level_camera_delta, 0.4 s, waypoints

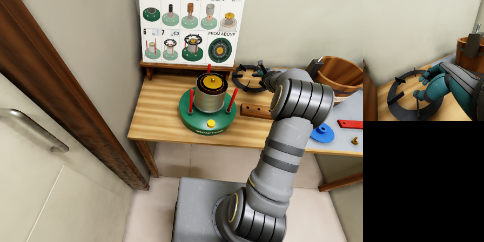R 362 542 634, -37 66 65, 87 1 49, 24, tips 13 21 104, 18 57 106, 4 58 105. Base. Head 6 56. Camera 1365, 0 83 55, 100 0 0

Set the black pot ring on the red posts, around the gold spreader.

R555544514520500510500t500500500i500500500m499500500 B500500500 E500500
